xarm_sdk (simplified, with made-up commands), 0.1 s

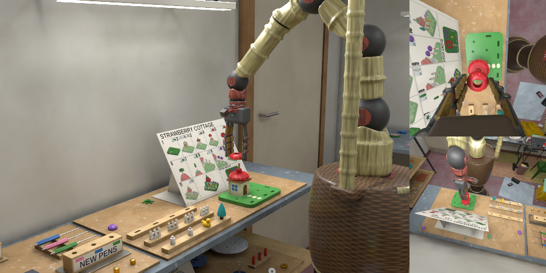R 514 123 196, 0 1 -100, -98 -21 0, 56. Base. Camera -771 1321 645, 76 -61 -21, -63 -78 -1
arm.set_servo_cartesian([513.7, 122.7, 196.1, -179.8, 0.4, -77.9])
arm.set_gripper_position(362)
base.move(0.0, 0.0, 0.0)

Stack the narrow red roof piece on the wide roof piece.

arm.set_servo_cartesian([513.1, 111.9, 173.3, -179.8, -0.1, -78.0])
arm.set_gripper_position(331)
